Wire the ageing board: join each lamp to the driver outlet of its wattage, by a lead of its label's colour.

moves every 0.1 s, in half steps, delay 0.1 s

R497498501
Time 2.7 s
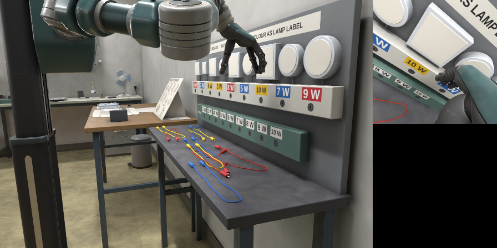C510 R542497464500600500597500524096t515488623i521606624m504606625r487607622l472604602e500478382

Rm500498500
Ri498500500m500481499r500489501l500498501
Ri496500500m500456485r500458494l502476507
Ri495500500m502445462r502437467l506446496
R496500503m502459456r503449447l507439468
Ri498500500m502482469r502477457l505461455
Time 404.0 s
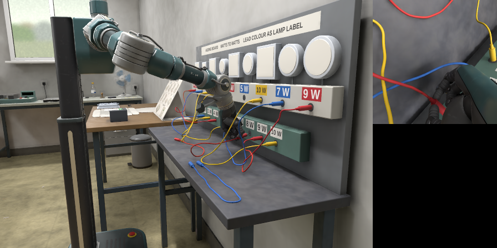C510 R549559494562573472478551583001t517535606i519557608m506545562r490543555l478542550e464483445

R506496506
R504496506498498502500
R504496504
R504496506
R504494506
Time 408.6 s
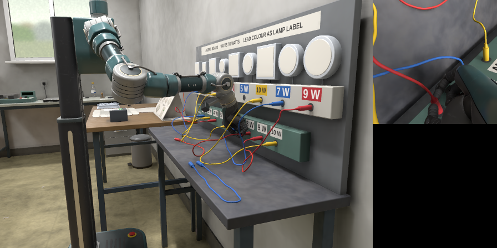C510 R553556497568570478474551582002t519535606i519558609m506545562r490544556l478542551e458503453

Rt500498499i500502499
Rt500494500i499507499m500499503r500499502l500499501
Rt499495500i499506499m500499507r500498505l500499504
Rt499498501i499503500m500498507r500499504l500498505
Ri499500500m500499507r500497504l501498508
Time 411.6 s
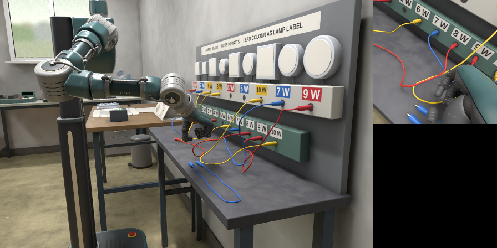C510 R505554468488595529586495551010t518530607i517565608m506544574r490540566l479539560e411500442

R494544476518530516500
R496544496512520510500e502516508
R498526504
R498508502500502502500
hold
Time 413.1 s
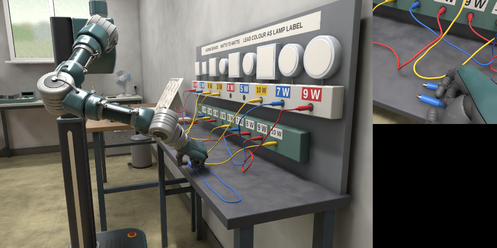C510 R501574468486588546596501528010t518530607i517565608m506544574r490540566l479539560e408509448

R488512500
R488514500
R492510498t499502500i500497500
R496504500t500505500i501495500
hold
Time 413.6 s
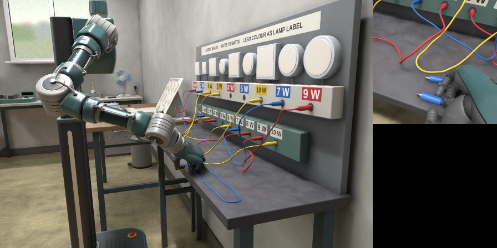C510 R499577468486588546596500528009t518530606i518565608m506544574r490540566l479539560e407510449

R500504502i501495500
R504504502i500495500
Ri500495500
Rt499499499i500499499
R500504502t499503498i500498498m500500499r500501499l500501498
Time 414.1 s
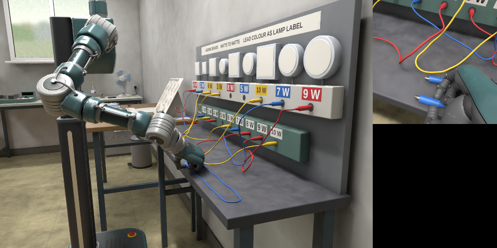C510 R499577468486588546596500528003t519533607i518558608m506544574r490540566l479539560e407510449

Rt500506497i501495497m500500497r500500497l501500497
R500502502t500507497l501500497
Rt500507497i501493497m500500497r500500497l501500497
Rm500500497r500500497
Ri501493498m500500497r500500497l500500497
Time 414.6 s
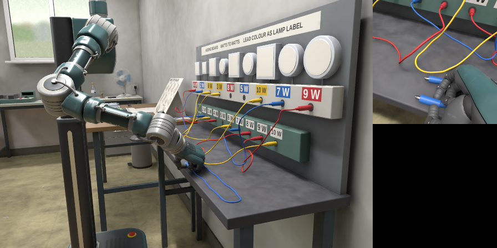C510 R500577468486588546596500528001t518534605i519557607m507544571r490540562l479539557e407510449

R498498502t500508497i501492497m500500497r500500497
R498480504t501513494i503488494m500500497r500501497l500500498
R496458506500502500500i503487493m500500497l500501498
R490438516502508502500t501511495i502490495m500500497r500501498
R482432530502516506500t500507497i501494497m500500497l500501498
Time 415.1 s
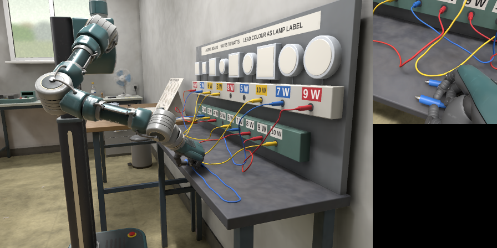C510 R499573468486588546596500528000t518535606i518556607m507544566r490541558l479539553e406509448

R475432548502524508500i501493497m500501498r499501499
R471438560504530510500t501509496i502492496l500501499
R477444570506532512500t501511495i502490495r499501499
R489450574506534514500t501512494i502489494r500502499l500501499
R503458578506534514500t502513493i502487492
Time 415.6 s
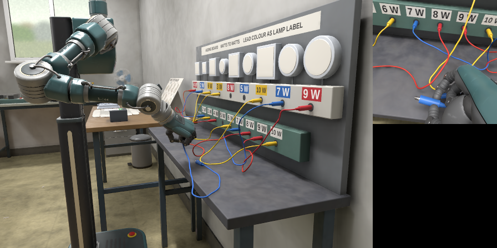C510 R494556481491586551600508506001t518535606i519557608m507545563r490542556l478541551e394500446

R513464580506534514500t502515492i503486492
R523466582506534514500
R527468584506534512500
R531472586506534512500
R535474585504534514500
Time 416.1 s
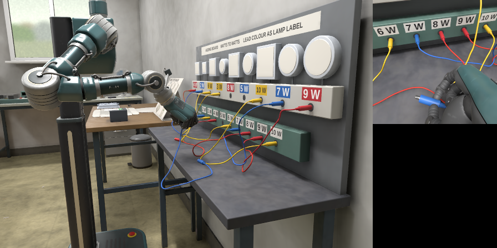C510 R498546502497582557595520476001t518535606i518556608m507545563r490543556l478542551e399507449

R537472585504534514500
R535472585504534512500e595568559
R533474586504534512500
R533476584504534514500
R533484580504534514500
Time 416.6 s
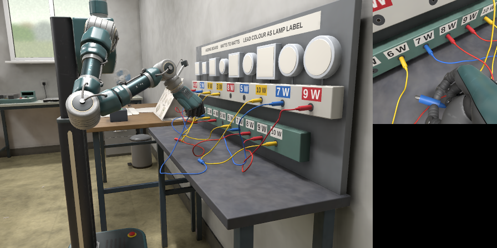C510 R507539525507580559580531449001t518535606i518556608m507545563r490543556l478542551e423525463

R531496576506534512500
R527510570506534512500t502513493i503488493
R523522564504534514500t501508496i502492496m500500499
R519542554504534514500t501506497i502494497
R517562546504532512500
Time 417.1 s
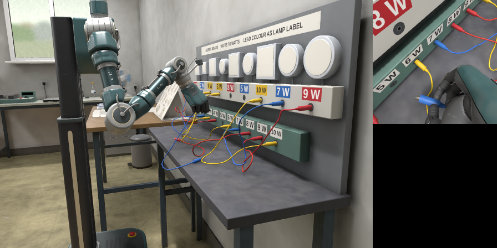C510 R516539544516579559555542428001t518535606i518556608m507545563r490543556l478542551e442536488

R517574538504532512500i501493496
R520572534502532510500t501508496e499510550
R528552528502524508500t501509496i501491495e515502538
R534526521502514506500t501511495i501490494e528494522
R522508510502508502500t501512494i501489493e524494508
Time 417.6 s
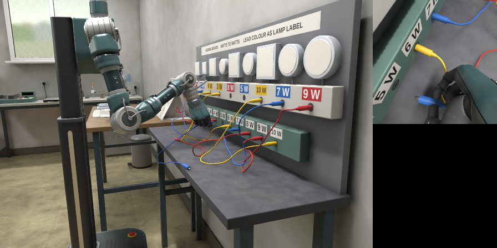C510 R523556554524579556529549418001t518534606i520557608m507545562r490543556l478542551e443539503

Rt501508496i500492496
R496500500t501507497i501494497
hold
hold
hold
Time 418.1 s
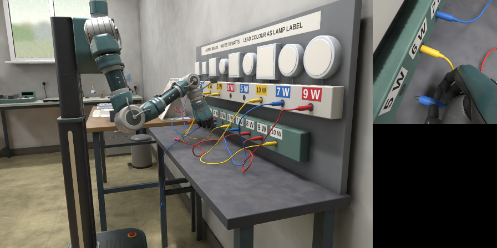C510 R526557555525579556526550417001t518535606i518557608m507545562r490543556l478542551e446538504

hold
hold
R506496502500506496500e506498498
R512494504502512492500e508496496
R516494506502512492500e512496494
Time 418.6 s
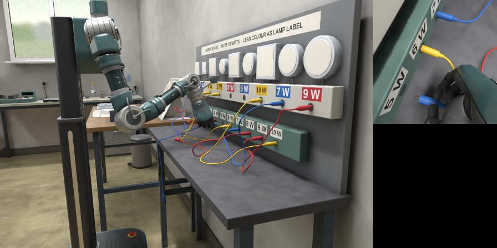C510 R527557555527579555525550417001t518535606i518557608m507545562r490543556l478542551e446538504

R516494506502508494500e516494496
R514496506e514496498
R510498506
R508500504
R508498504
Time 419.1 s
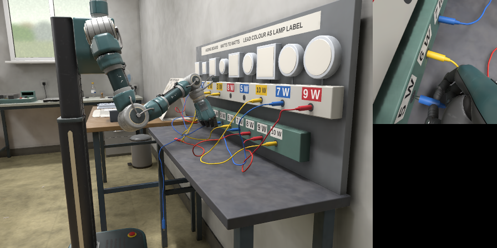C510 R531556556534577554522550416001t518535606i518557608m507545562r490543556l478542551e449537503

R508498504
R508498504i501492495
Rt502509496i502491495m500500501
Rt502510495i502490494
Rt502512494i502489493
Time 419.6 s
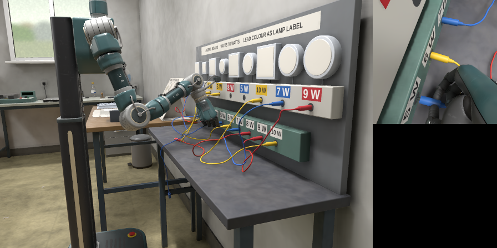C510 R533556557534577554522550416001t517535606i518557608m507545562r490543556l478542551e451537504

Rt503513493i503487492
Rt503515492i503486491
R502498504
hold
hold
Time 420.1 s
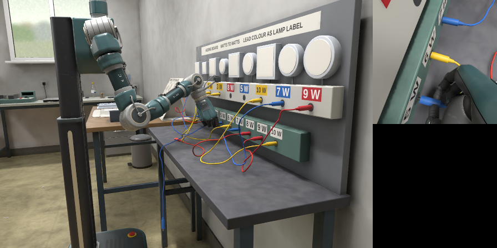C510 R533556557534577554522550416001t517535606i519557608m507545563r490543556l478542551e451537504

R504498506t503517490i503484489
R506500506t504523485i505479484
R506500506i505478484
R508500508t505524484
R512500508
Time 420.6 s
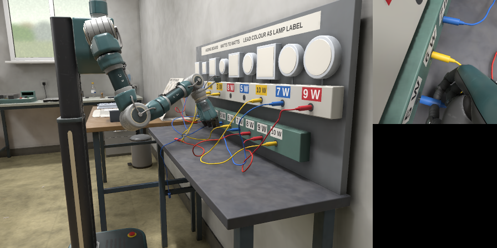C510 R533557557534577554522550416001t517535606i518557608m507545563r490543556l478542551e451537504

R514498508
R516496506
R518498506
R516498506
R518498508t504523484
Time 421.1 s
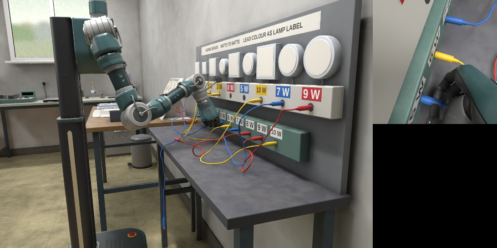C510 R534557558533577554522550416000t517536606i518557608m507545563r490543556l478542551e452536505

hold
hold
R516500506
hold
hold
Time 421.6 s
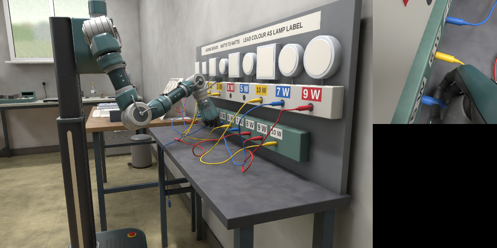C510 R535557558534577554522550416000t516536605i518557608m507545563r490543556l478542551e452536506

hold
hold
hold
hold
hold
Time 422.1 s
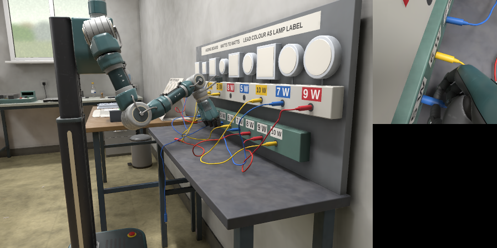C510 R535557558534577554522550416000t516536605i518557608m507545563r490543556l478542551e452536506

hold
hold
hold
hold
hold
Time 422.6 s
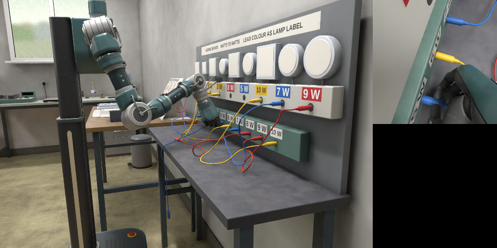C510 R535557558534577554522550416000t515536605i518557608m507545563r490543556l478542551e452536506

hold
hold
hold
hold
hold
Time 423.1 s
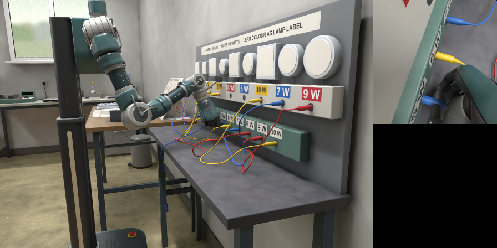C510 R535557558534577554522550416000t515536605i518557608m507545563r490543556l478542551e453536506

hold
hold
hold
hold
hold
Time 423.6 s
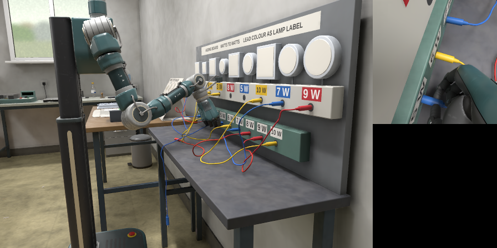C510 R535557558534577554522550416000t515536605i518557608m507545563r490543556l478542551e452536506

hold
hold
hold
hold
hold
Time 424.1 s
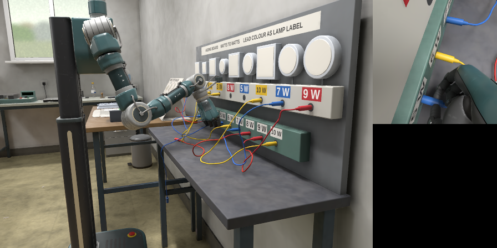C510 R535557558534577554522550416000t515536605i518557608m507545563r490543556l478542551e452536506

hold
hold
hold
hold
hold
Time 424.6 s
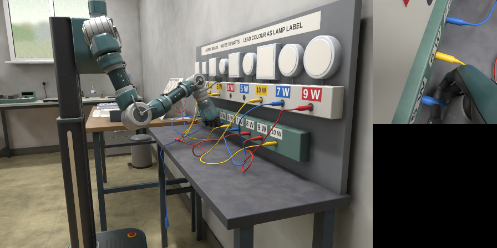C510 R535557558534577554522550416000t515536605i518557608m507545563r490543556l478542551e452536506

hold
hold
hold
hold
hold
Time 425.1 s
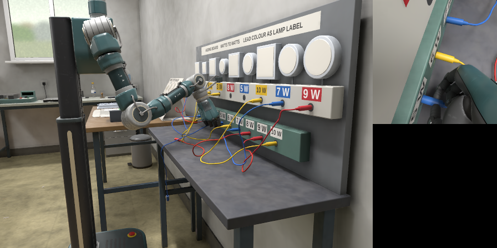C510 R535557558534577554522550416000t515536605i518557608m507545563r490543556l478542551e452536506

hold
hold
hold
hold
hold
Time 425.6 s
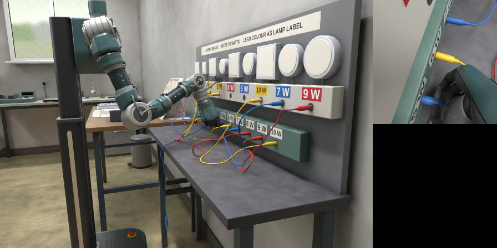C510 R535557558534577554522550416000t515536605i518557608m507545563r490543556l478542551e452536506

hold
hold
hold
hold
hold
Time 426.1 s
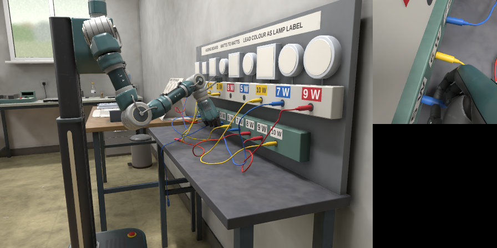C510 R535557558534577554522550416000t515536605i518557608m507545563r490543556l478542551e453536506

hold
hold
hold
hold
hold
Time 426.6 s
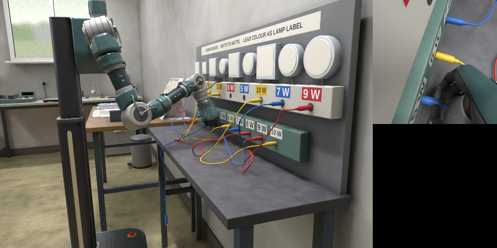C510 R535557558534577554522550416000t515536605i518557608m507545563r490543556l478542551e453536506

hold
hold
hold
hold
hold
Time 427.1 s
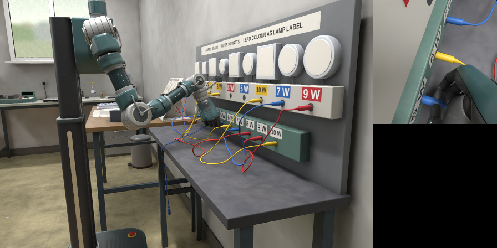C510 R535557558534577554522550416000t515536605i518557608m507545563r490543556l478542551e453536506

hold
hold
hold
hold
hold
